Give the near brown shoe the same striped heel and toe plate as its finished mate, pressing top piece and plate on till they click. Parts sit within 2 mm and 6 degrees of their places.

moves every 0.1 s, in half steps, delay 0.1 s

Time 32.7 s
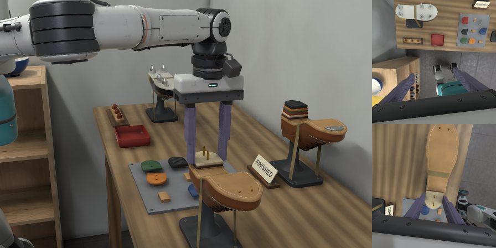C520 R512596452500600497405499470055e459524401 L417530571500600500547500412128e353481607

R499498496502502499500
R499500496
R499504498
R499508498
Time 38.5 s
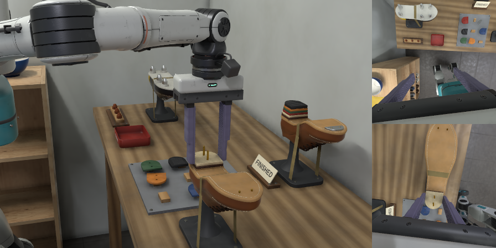C520 R511596452500600496404499472055e459524401 L417530571500600500547500412128e353481607

R500508513503496501500
R499506511
R500502506
R499500504
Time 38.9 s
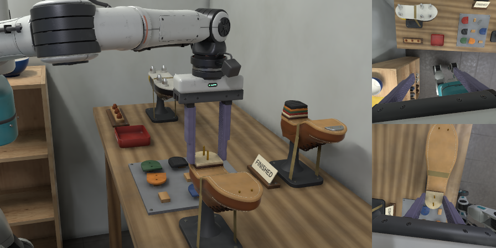C520 R512596452500600496404499471055e459524401 L417530571500600500547500412128e353481607

R498500501503502501500
R500502500
hold
hold
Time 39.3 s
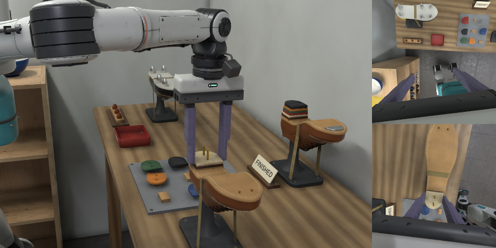C520 R511596452500600497404499472055e459524400 L417530571500600500547500412128e353481607

R500500500500500500515
hold
hold
hold
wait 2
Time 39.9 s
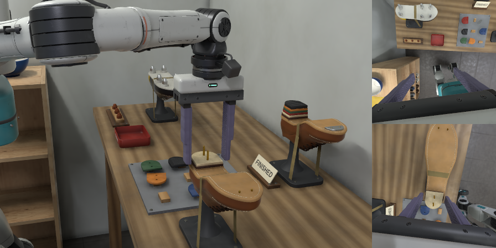C520 R511596452500600497404499472070e459524400 L417530571500600500547500412128e353481607

hold
R501492502502502499500
R499478504506502500500
R501464515506488500500
R502456533502468499500
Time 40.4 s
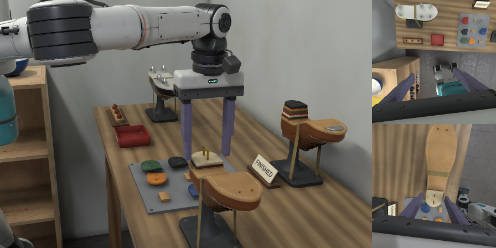C520 R512591454500600501405501469070e459524400 L417530571500600500547500412128e353481607

R503464554500448500500
R505482566498430501500
R505500572498420501500
R506506576499418498500e528486554
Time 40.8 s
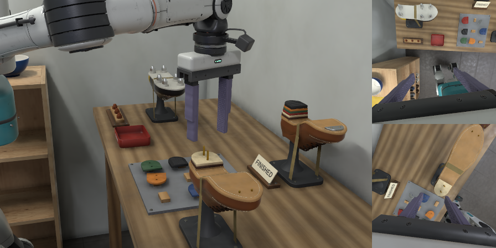C520 R513586467500600500431500427070e465520410 L417530571500600500547500412128e353481607

R506510576501418497500e526488554
R507512573502416499500
R507516573500416500500
R505522572500418500500
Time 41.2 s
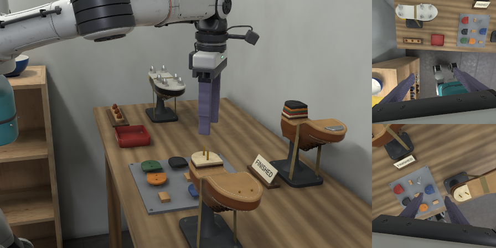C520 R514589484500600500488500401070e471519423 L417530571500600500547500412128e353481607

R505524572501418497500
R506526570501418497500
R506530570502416499500
R506536570500416500500e512514561
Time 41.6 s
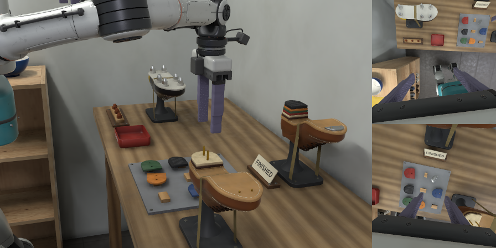C520 R515595500500600500549500413070e475522436 L417530571500600500547500412128e353481607

R507540567499418498500
R507542567501418497500
R505544566501416497500
R504548564499416498500
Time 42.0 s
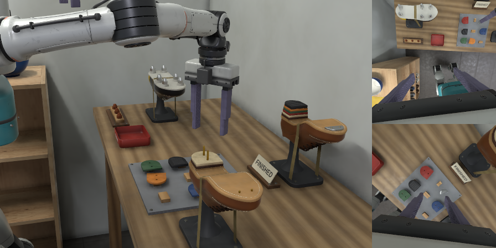C520 R516604514500600500591500459070e477527451 L417530571500600500547500412128e353481607

R507552565500418500500
R506556563502418499500
R504556558501422497500
R505556547501428497500
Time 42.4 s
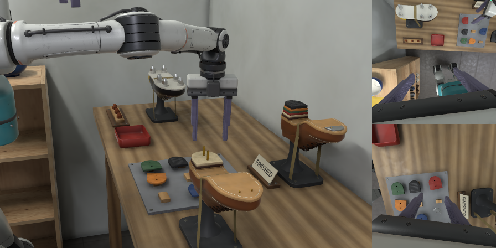C520 R517617528500600500598500519070e476537466 L417530571500600500547500412128e353481607

R504550532499450498500
R503540516499478498500
R500526506
R501510502
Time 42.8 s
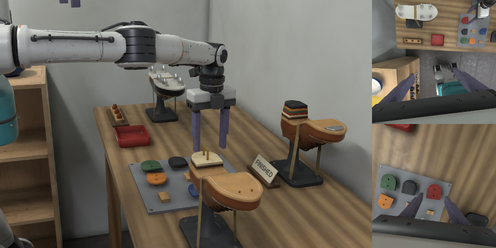C520 R518625533500600500591500542070e474543473 L417530571500600500547500412128e353481607

hold
hold
R500502500
R500512500
R498524501501498502500
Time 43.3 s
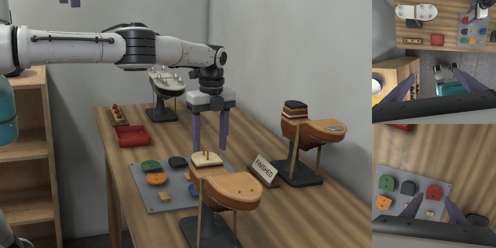C520 R518627533500600500591500541070e474543474 L417530571500600500547500412128e353481607

R498528501
R498526501500500500475
R498518501
R500508500
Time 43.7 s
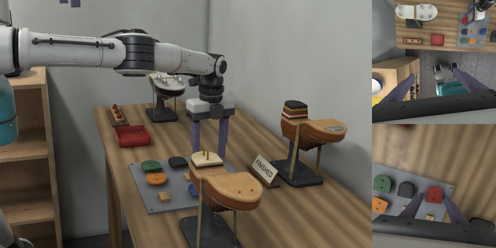C520 R517632533500600500591500542070e473546475 L417530571500600500547500412128e353481607

hold
hold
hold
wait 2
R501484497
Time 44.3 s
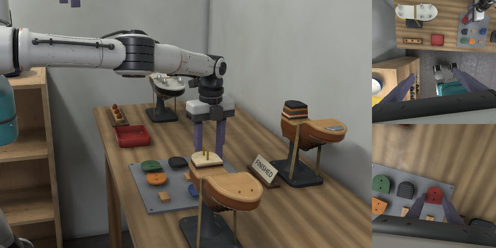C520 R518632533500600500591500542054e473547475 L417530571500600500547500412128e353481607

R500466494
R498442475
R496424455500502500500
R494416439501504502500
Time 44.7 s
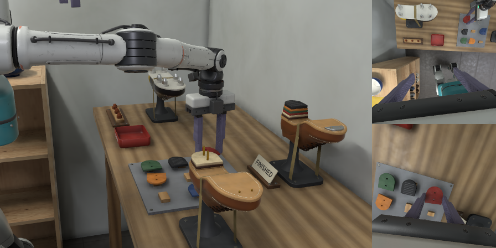C520 R517623529501600500591499542054e476539465 L417530571500600500547500412128e353481607

R493418429501504502500e511444418
R493422422499504503500e502446417
R492426418499504503500
R494434413499504503500
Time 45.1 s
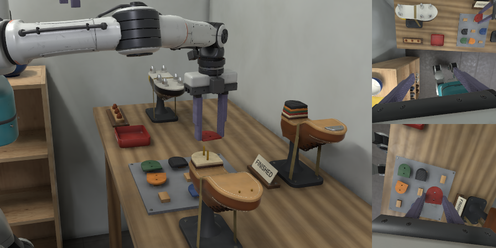C520 R516605513500600501592499539054e477528446 L417530571500600500547500412128e353481607

R493440410498506501500
R492446406
R493452401501504502500
R493460397501504502500
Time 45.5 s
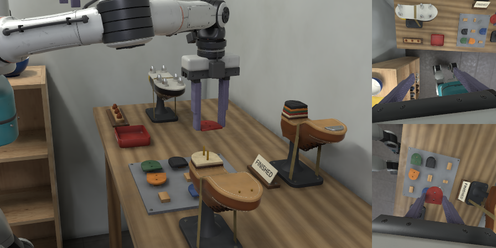C520 R515592493501600501593499536054e473523426 L417530571500600500547500412128e353481607

R493468395498504501500
R492476393498506501500
R492482393
R493490395498504501500e458510432
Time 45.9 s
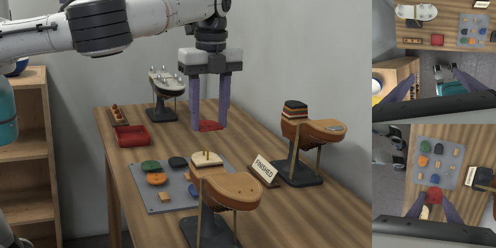C520 R513586470501600501595499532054e465525408 L417530571500600500547500412128e353481607

R494500405498504501500e462512443
R496512436
R498522467
R499516490
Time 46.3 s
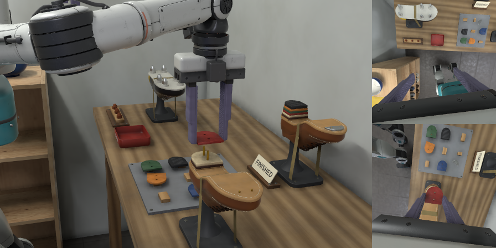C520 R512587452500600501595499530054e458528399 L417530571500600500547500412128e353481607

hold
R500500500
hold
hold
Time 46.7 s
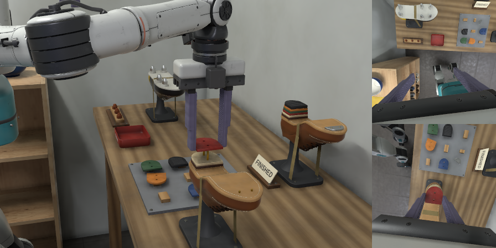C520 R511588452500600500595500530054e458528398 L417530571500600500547500412128e353481607

R503504501
R503508501
R500512500
R500512500
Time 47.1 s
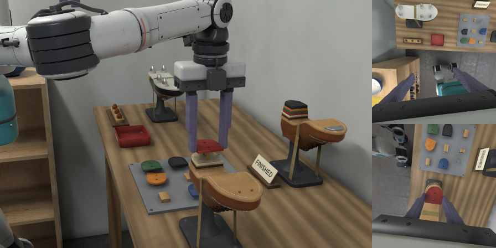C520 R512590452500600500595500530054e458528399 L417530571500600500547500412128e353481607

R500510500
R500510500
R500512500
R500512500
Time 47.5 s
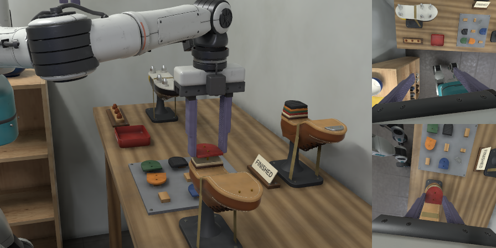C520 R512592452500600500595500530054e458529398 L417530571500600500547500412128e353481607

R500510500
R500510500
R500510500
R500510500
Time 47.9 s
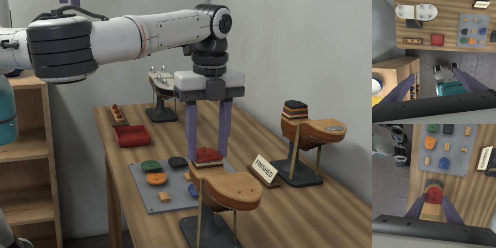C520 R512594452500600500595500530054e458530398 L417530571500600500547500412128e353481607

R500506500
hold
hold
R500500500
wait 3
R500500500500500500515
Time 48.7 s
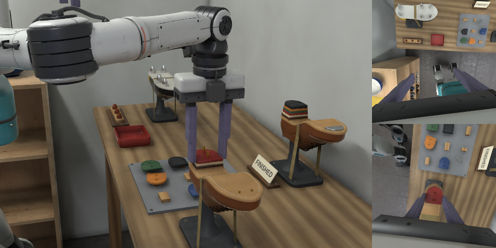C520 R512594452500600500595500530054e458530398 L417530571500600500547500412128e353481607

hold
hold
hold
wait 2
R500496500
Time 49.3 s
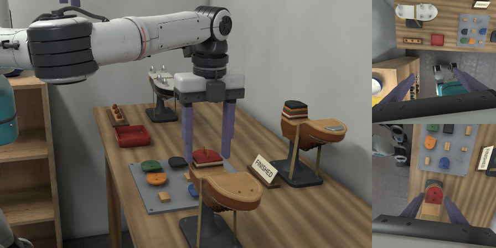C520 R512594452500600500595500530069e458530398 L417530571500600500547500412128e353481607

R501486502
R495472510
R483460531
R472464556
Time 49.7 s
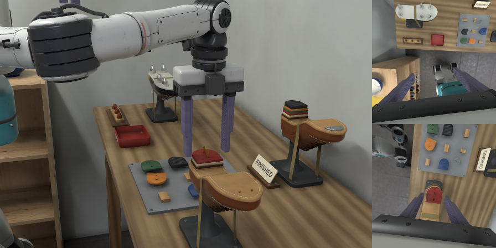C520 R510589455500600501595500530069e459528399 L417530571500600500547500412128e353481607

R462486576
R457510586501502502500
R455526587e526488542
R455534587
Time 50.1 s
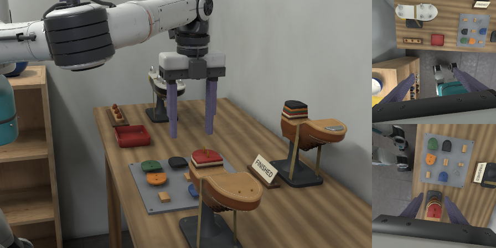C520 R501590473500600500596500529069e464525407 L417530571500600500547500412128e353481607

R456538584
R457544581
R459548581
R461552578
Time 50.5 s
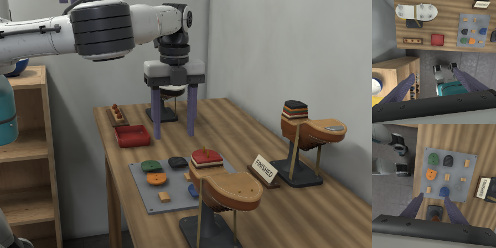C520 R492599491500600500596500529069e471526419 L417530571500600500547500412128e353481607

R461554578e525504568
R462556576
R463558573
R464562569
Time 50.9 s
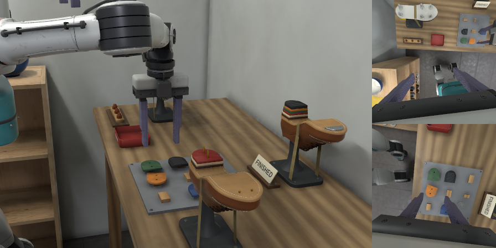C520 R483612508500600500596500529069e476528435 L417530571500600500547500412128e353481607

R468562561
R476558548
R488544527
R497528509
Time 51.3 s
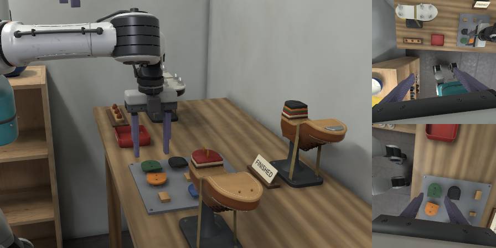C520 R478624518500600500596500529069e478534446 L417530571500600500547500412128e353481607

R498514501
hold
hold
hold
R503510501
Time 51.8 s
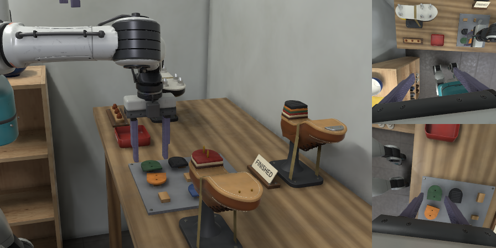C520 R478626518500600500596500529069e478535446 L417530571500600500547500412128e353481607

R503524501500498500500
R500530500
R498526501500500500475
R500516500
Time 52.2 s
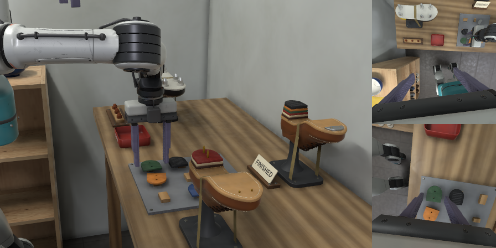C520 R478631518500600500595500530069e478538447 L417530571500600500547500412128e353481607

hold
R500502500
hold
hold
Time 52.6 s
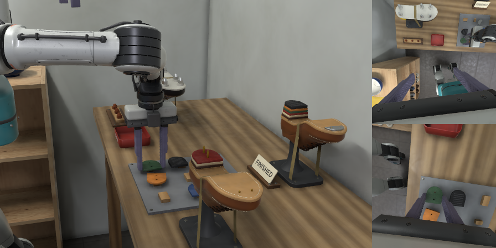C520 R478632518500600500595500530052e478538448 L417530571500600500547500412128e353481607

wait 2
R500488500
R503470495
R512448479
R520434460e495462453
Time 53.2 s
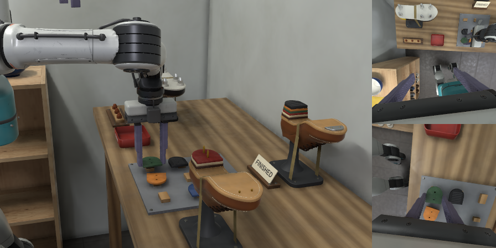C520 R479626516500600501595500530052e478535444 L417530571500600500547500412128e353481607

R526428445e491462440
R532430437e486468433
R534432432e482472432
R536432429
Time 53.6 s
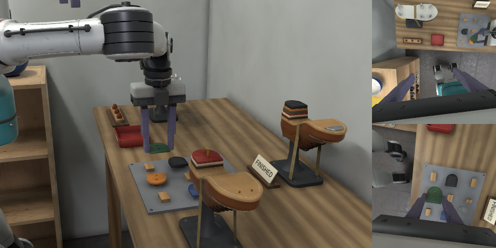C520 R486610503500600501595500530052e475528429 L417530571500600500547500412128e353481607

R537436427
R539440426
R540444424
R541448421
